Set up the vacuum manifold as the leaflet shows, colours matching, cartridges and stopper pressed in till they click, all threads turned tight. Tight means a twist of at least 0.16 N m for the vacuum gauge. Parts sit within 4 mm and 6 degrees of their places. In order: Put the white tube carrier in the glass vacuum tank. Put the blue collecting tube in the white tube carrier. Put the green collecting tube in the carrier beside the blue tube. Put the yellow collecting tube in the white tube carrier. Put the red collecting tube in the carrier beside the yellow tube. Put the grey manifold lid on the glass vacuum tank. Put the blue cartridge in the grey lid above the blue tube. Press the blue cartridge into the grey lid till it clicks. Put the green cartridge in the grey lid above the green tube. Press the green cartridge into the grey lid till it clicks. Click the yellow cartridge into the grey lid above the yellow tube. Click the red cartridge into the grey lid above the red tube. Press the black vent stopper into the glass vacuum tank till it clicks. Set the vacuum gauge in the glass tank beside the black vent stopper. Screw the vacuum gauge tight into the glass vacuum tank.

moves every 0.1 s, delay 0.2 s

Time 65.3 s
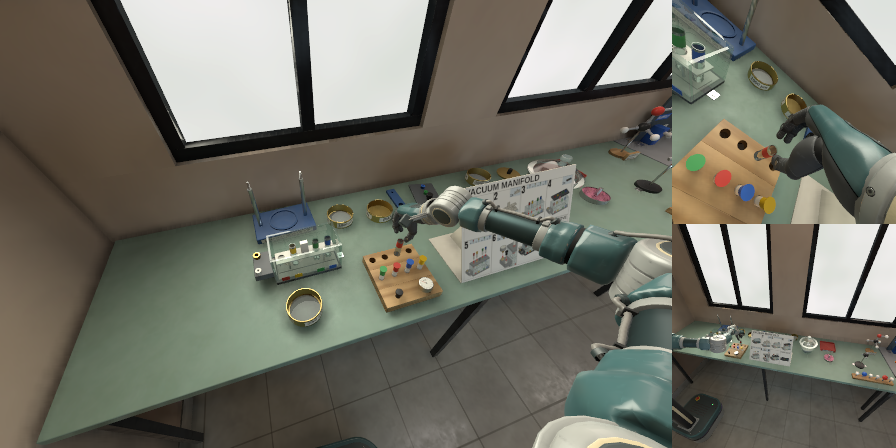C546 R549642383500600501461499592026t515526624i523567625m506568625r490540566l478539560e605569296 E488546

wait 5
R499508499499500500500
R499516498t501504499i500498499m500498499r500500499
R499520498t500502500i500499500m500498500r500501500
R500516499t500502500m500499500
R500510499t500506499i500498500m500497499r500500498l500500498
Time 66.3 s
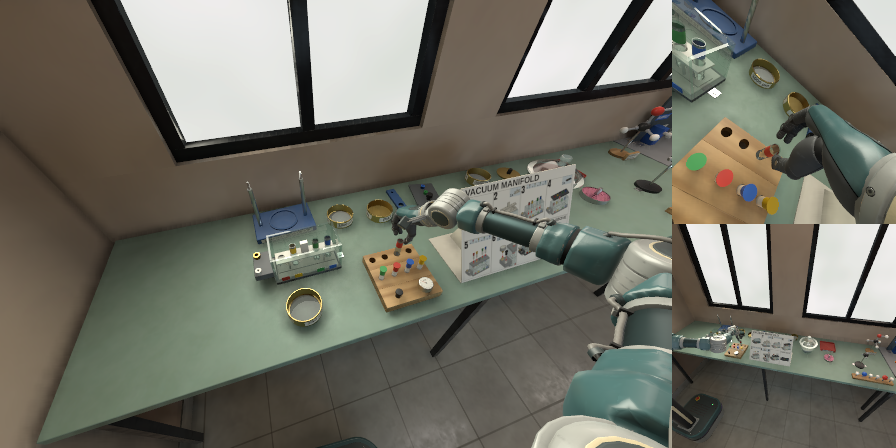C546 R549646383500600500461500592023t515528624i523566625m506567625r490540566l478539560e604571297 E488546

R499504498t500503500i500497500m500496500r500499500l501500500
Rt500503500i500496500
Rt500501501m500497501r500500501l500500501
Rt500502500i500496500m500496500
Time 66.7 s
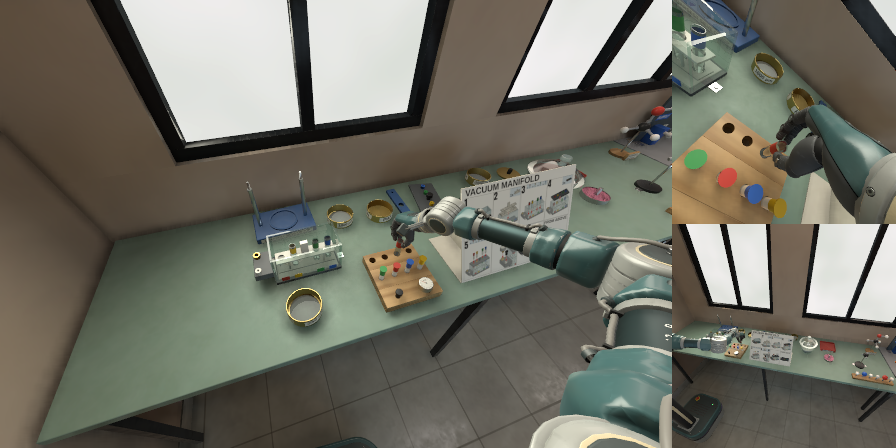C546 R549650383500600500461500592016t515532624i524564625m506563625r490540565l479539559e604572297 E488546

Rt500498500i500496500m500495500
Ri500496500m499500500
Rt500507498i500499499m500498499
Rt501515496i499498499m500497498r500500497l501501498
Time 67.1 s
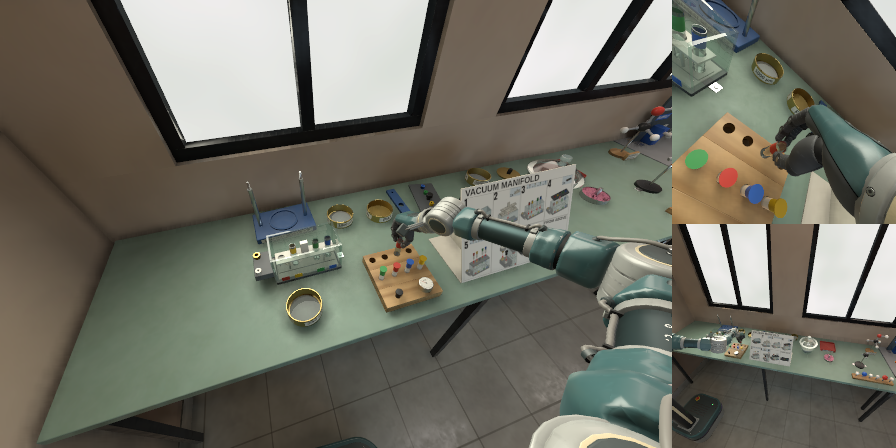C546 R549650383500600500461500592014t515530624i524560625m507560625r490540566l478539560e604572298 E488546

Rt501515496m500495498
R499497499t501511497i499496498r500500497l501501497
R499486499i499494498m499494497r500500497
R498471499r500500497l500500498
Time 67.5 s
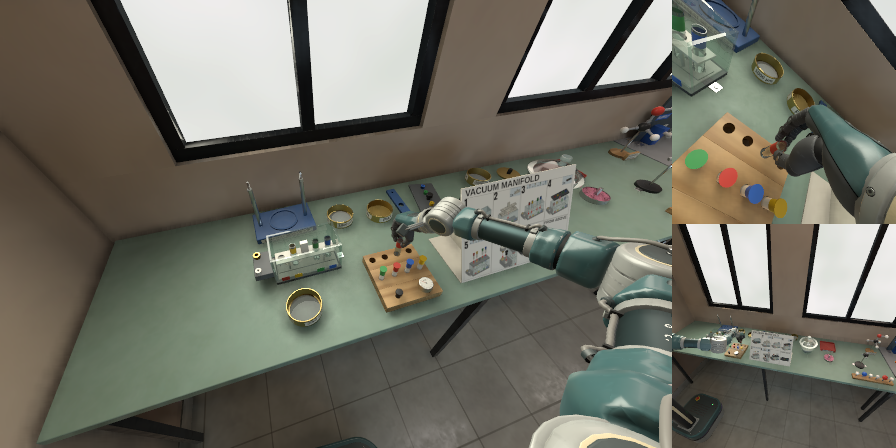C546 R549650383500600500461500592012t515534624i523561625m506560625r490540563l479540558e604572297 E488546

R491458497503500500500t501511497r500500497l500500498
R482454495506501500500r500500497l500500498
R468458494511501500500m500494498l500501498e503490499
R457466492515501500500t501512496i499494498r500501497l500501498e498499503
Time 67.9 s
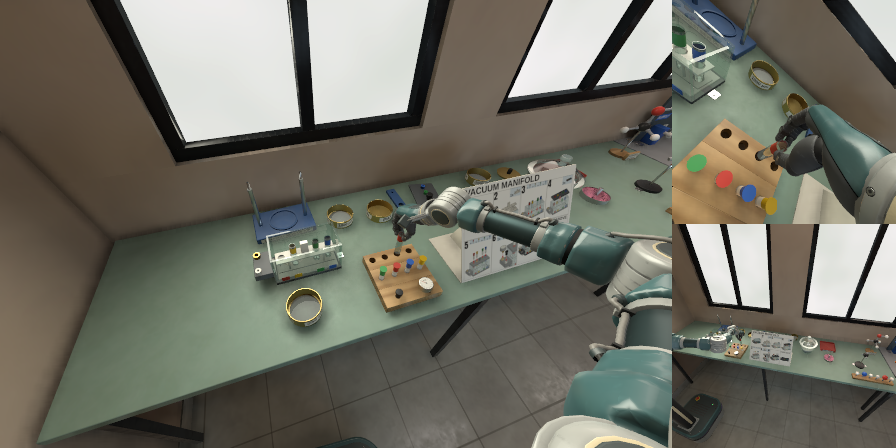C546 R547638383500600502461498592011t515534624i523561625m506560625r490540560l479540555e606568295 E488546

R449474491516501502500l500501498e494505507
R446478491515501503500l500501498e489512511
R446481492512501504500t501512496i499493498m500493497r499501499e484513516
R445483492508501505500t501513496
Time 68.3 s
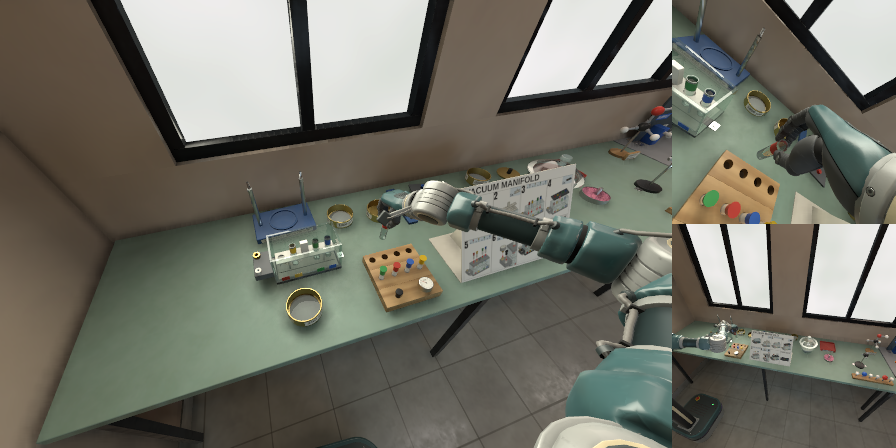C546 R530624381498597523464478591011t515534624i523561625m506560625r491541557l478541552e604569298 E488546

R445484493504501505500
R444484493501501505500r500502499l500500499
R444485493499501504500t501514496
R444486493498500504500m500492496e462506527
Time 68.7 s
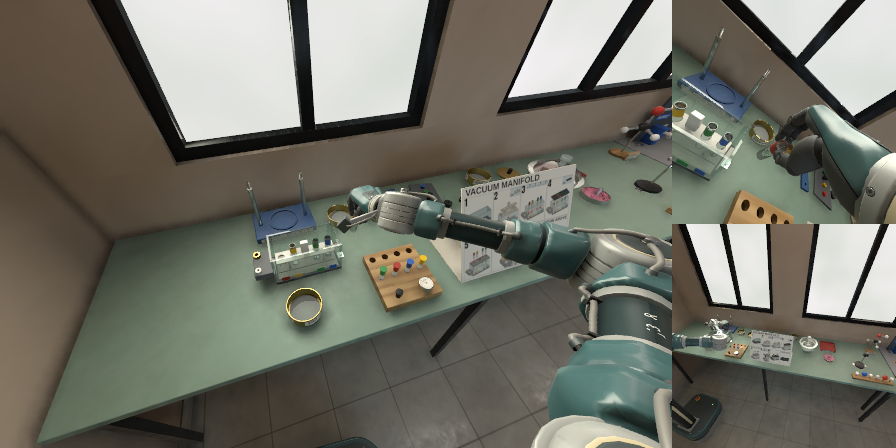C546 R507617379492594532467467588011t515534624i524561625m506560625r490542557l478542552e594575308 E488546

R443488494495500502500i499492497e457500529
R443489494492501501500e451498529
R442492494488501498500e445496528
R444495495485501496500e440494525
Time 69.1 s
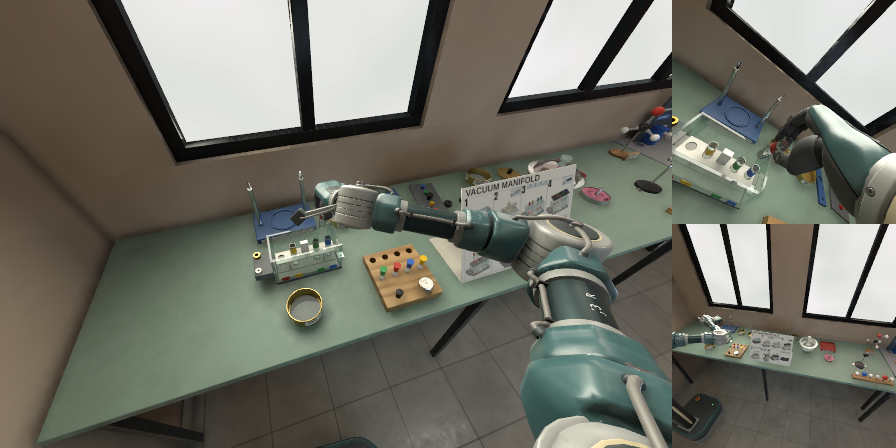C546 R484612376488595528469470590011t515534624i524560625m506560625r490543556l478542551e576576319 E488546

R447501496484501493500e438492521
R453509496485501493500e441493515
R467523496489501494500
R483535497494501497500
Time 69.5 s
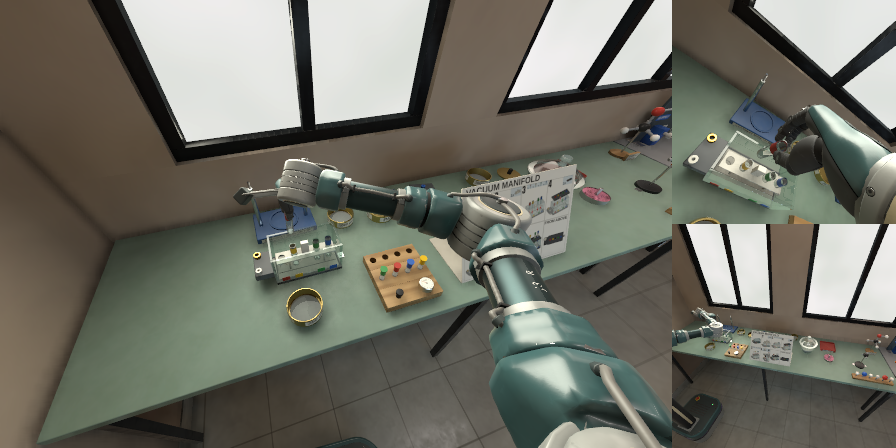C546 R463611374495600507469492595011t515534624i524560625m506560625r490543556l478542551e552573328 E488546

R495537498
R499528499500500500500
R500515498
R499505498t502515495i498494498m500493497
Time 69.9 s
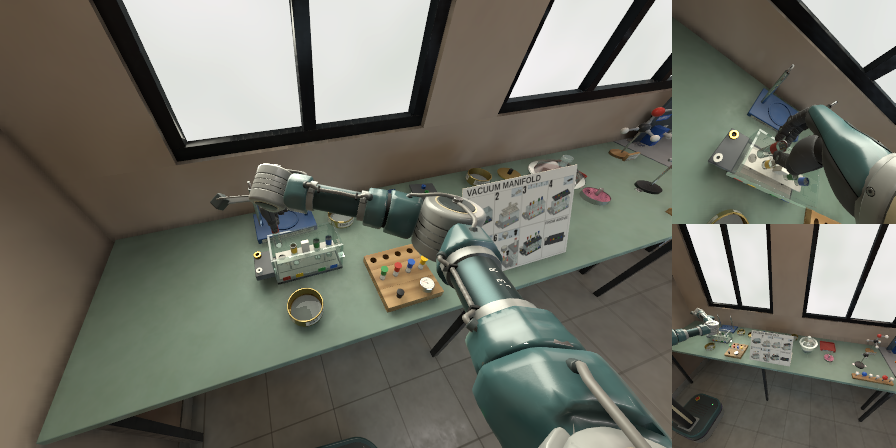C546 R457624373499600499470501595011t515534624i524560625m506560625r490543556l478542551e546579327 E488546

hold
hold
hold
hold
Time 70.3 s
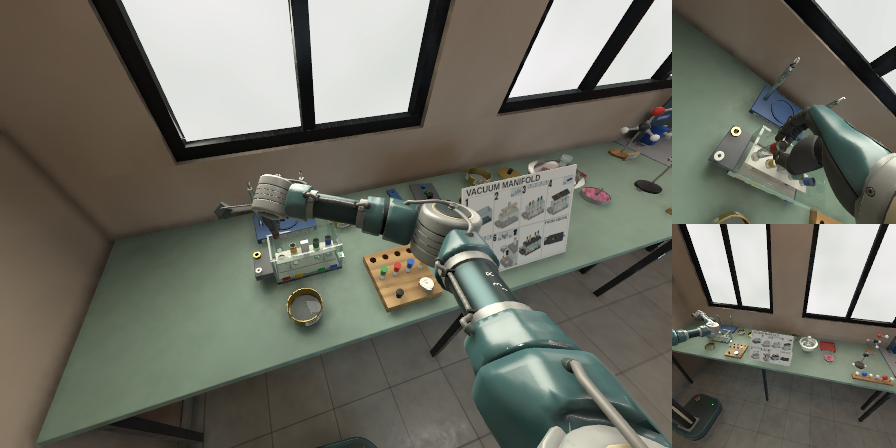C546 R456627373499600499470501595011t515534624i523561625m506560625r490543556l478542551e546579327 E488546

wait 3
R500510499500500499500
R501519499
R501523499
R500519499
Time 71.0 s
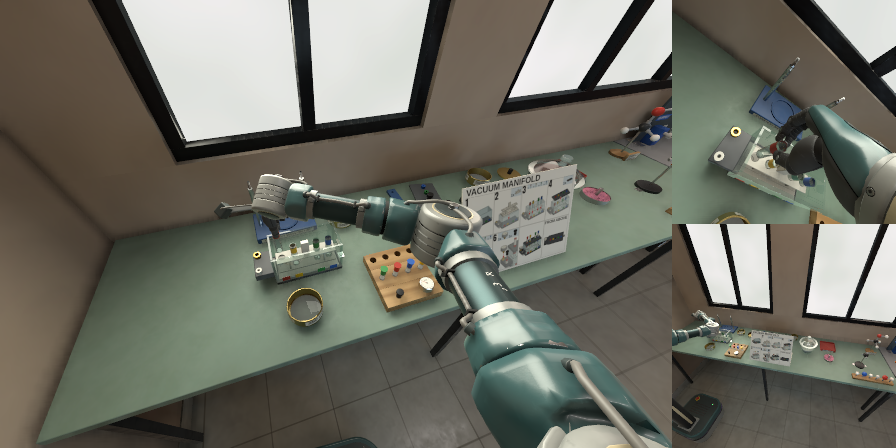C546 R457629373500600499470501595011t515534624i523561625m506560625r490543556l478542551e545581327 E488546

R499519498e498506498
R499521498
R500524499
R500524499
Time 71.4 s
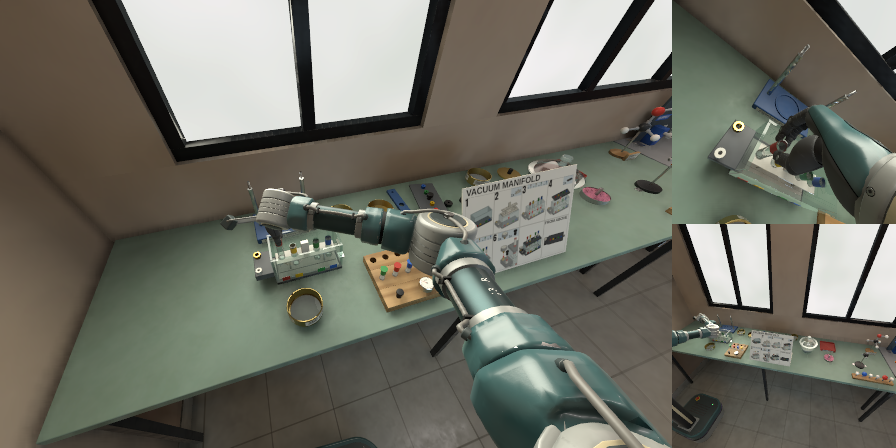C546 R457637373500600499470501595011t515534624i523561625m506560625r490543556l478542551e545584325 E488546

R500518499
R499512498
R499505499
hold
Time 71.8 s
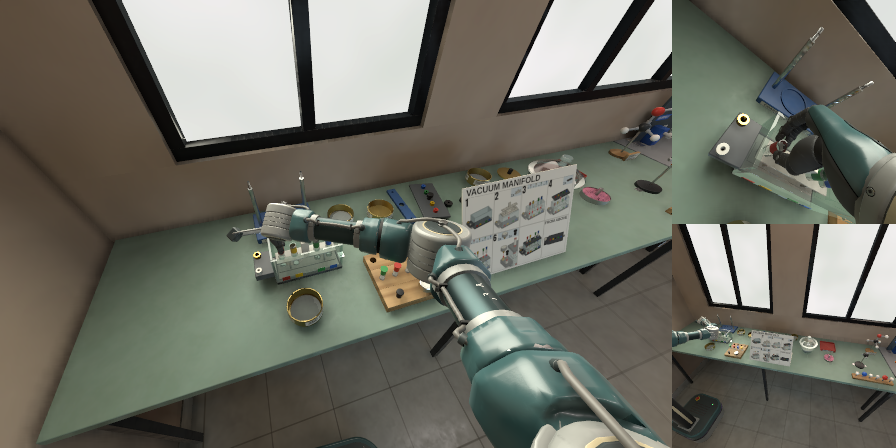C546 R457646373500600499470501595011t515534624i523561625m506560625r490543556l478542551e544588324 E488546

R500502499
hold
Rt501511497i499495499m500495498
R500501499t500504499i500498499m500498499
Rt500499500i500501500m500501500
Rt500499500i500501500m500501500
R500500498t500498500i500502500m500502500
Rt500498500i500503500m500503500
